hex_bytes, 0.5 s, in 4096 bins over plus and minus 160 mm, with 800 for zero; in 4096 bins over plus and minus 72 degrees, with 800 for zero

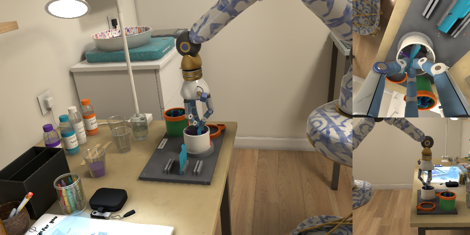R 22 446 932, 3 100 -1, -96 4 26, 0, tips 0 -9 146, 5 4 145, -6 4 145. Camera 566, -5 41 91, 99 11 0

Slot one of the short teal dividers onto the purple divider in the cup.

840814744800800800F6E80070A87590E8B98B06F48A68A3
